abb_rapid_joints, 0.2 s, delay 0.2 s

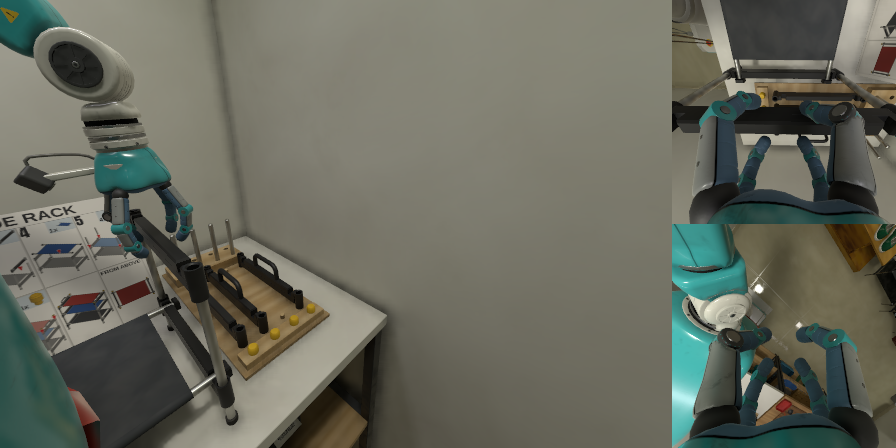R joints 145 65 -18 114 21 112 144, -82 -306 709, -1 -19 -98, -100 0 1, 40, tips 0 -27 123, 27 0 123, 0 27 123, -27 0 123. L joints 30 128 -68 137 -86 40 160, 212 492 276, 7 -1 -100, -72 69 -6, 50, tips 0 32 123, 41 0 124, 0 -32 123, -31 0 123. Torso joints 609. Base. Head 43 23. Camera 143 63 439, 67 63 -39, 68 -73 0
T_ROB_R: MoveAbsJ [145.2,65.2,-18.4,114.5,21.2,112.3,143.8], vmax, fine, tool0;
T_ROB_R: g_MoveTo 40.2;
T_ROB_R: Set_thumb [0.0,-27.0,123.3];
T_ROB_R: Set_index [26.6,0.0,122.7];
T_ROB_R: Set_middle [0.0,26.6,122.7];
T_ROB_R: Set_ring [-26.6,0.0,122.7];
T_ROB_L: MoveAbsJ [30.1,127.7,-67.7,137.4,-86.3,40.4,159.7], vmax, fine, tool0;
T_ROB_L: g_MoveTo 49.9;
T_ROB_L: Set_thumb [0.0,31.6,123.2];
T_ROB_L: Set_index [40.9,0.0,124.3];
T_ROB_L: Set_middle [0.0,-31.7,123.2];
T_ROB_L: Set_ring [-31.4,0.0,122.9];
Set_torso [608.7];
Set_base [0.0,0.0,0.0];
Set_head [42.9,23.0];

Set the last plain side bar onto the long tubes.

T_ROB_R: g_MoveTo 40.3;
T_ROB_R: Set_index [26.9,0.0,122.8];
T_ROB_R: Set_middle [0.0,26.9,122.8];
T_ROB_R: Set_ring [-26.9,0.0,122.8];
T_ROB_L: MoveAbsJ [30.8,128.7,-67.3,137.5,-84.4,41.0,158.4], vmax, fine, tool0;
T_ROB_L: g_MoveTo 50.2;
T_ROB_L: Set_thumb [0.0,30.9,122.6];
T_ROB_L: Set_index [32.8,0.0,123.2];
T_ROB_L: Set_middle [0.0,-32.1,123.3];
T_ROB_L: Set_ring [-31.0,0.0,123.0];
Set_base [0.2,0.0,0.0];
Set_head [42.8,23.0];
